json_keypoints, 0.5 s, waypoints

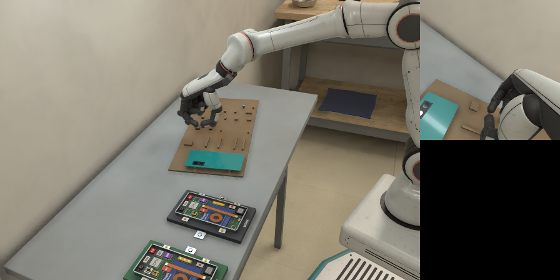R 658 226 54, -3 8 -100, 92 40 0, 0, tips 24 52 155, 26 80 158, 9 63 97, -14 58 86, -31 57 78. Base. Camera -74 927 706, 58 -58 -57, -74 -67 -5
{"arm": {"points": [661.9, 216.5, 173.9, 648.8, 222.2, 54.4, 667.1, 230.2, 54.4], "thumb": [24.3, 52.4, 155.1], "index": [25.9, 79.6, 157.6], "middle": [9.3, 62.7, 97.0], "ring": [-14.5, 58.1, 86.3], "little": [-30.6, 56.6, 78.2]}, "base": [0.0, 0.0, 0.000]}

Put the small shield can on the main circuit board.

{"arm": {"points": [528.9, 367.7, 173.1, 515.7, 374.1, 53.6, 534.7, 380.4, 53.5], "thumb": [24.9, 55.8, 153.4], "index": [26.6, 76.4, 155.9], "middle": [9.3, 62.7, 96.9], "ring": [-14.8, 58.4, 86.0], "little": [-30.0, 56.5, 78.1]}, "base": [0.2, 0.2, 0.000]}
